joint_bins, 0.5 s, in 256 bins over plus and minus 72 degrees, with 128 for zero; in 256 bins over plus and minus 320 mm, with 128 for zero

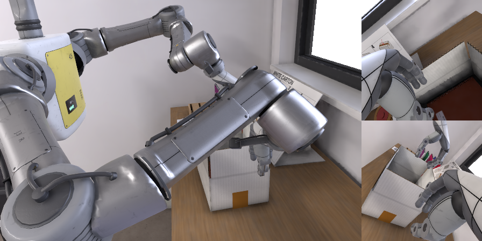R joints 40 65 -25 98 115 -72 -51, 618 -300 1022, 4 26 -97, 15 95 26, 29, tips 15 28 134, 25 74 135, 7 74 136, -11 74 131. L joints 97 34 -90 111 65 -79 106, 615 -52 1043, -12 -1 -99, -99 -5 12, 45, tips 14 -20 134, 25 -81 135, 7 -82 135, -11 -82 131. Torso joints 750. Base. Camera 429 -822 1365, 3 92 -38, 99 -7 -9

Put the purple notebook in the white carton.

128 128 128 128 128 128 127 73 128 128 128 128 128 128 128 128 128 128 128 128 123 157 125 139 123 139 113 113 128 128 128 128 128 128 128 128 128 128 128 128 129 128 128 128
